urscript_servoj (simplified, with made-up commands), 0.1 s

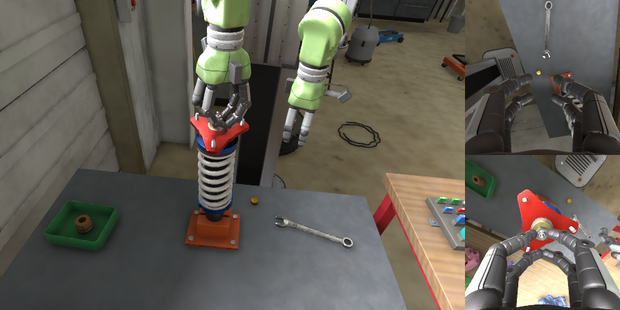R joints -15 27 66 21 118 150 7, 602 -58 406, 0 0 -100, -59 81 0, 14, tips 18 -15 146, 18 15 146, -18 6 143, -18 -5 143. L joints -12 -12 74 56 107 162 -72, 491 111 322, 0 0 -100, 98 -20 0, 33, tips 18 24 146, 18 -24 147, -18 -24 146, -18 24 146. Torso joints 830. Base. Camera 1073 21 726, -75 -8 -65, -16 98 6
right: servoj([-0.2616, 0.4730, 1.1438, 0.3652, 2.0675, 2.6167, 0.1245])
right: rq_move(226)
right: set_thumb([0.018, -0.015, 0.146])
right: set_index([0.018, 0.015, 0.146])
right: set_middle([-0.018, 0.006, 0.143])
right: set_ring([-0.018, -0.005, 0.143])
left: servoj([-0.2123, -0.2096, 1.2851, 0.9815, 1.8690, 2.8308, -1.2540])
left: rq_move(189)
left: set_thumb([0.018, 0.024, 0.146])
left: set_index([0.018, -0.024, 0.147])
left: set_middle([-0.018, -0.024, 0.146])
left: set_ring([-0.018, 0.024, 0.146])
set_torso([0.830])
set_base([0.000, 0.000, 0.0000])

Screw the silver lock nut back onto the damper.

right: servoj([-0.2439, 0.4782, 1.1306, 0.3785, 2.0591, 2.6275, 0.6127])
right: rq_move(255)
right: set_thumb([0.018, -0.002, 0.140])
right: set_index([0.018, -0.005, 0.137])
right: set_middle([-0.018, -0.005, 0.137])
right: set_ring([-0.018, 0.005, 0.137])
left: servoj([-0.2127, -0.2098, 1.2874, 0.9793, 1.8677, 2.8321, -1.2549])
left: set_thumb([0.018, 0.025, 0.146])
left: set_middle([-0.018, -0.025, 0.146])
set_base([0.000, 0.000, 0.0001])
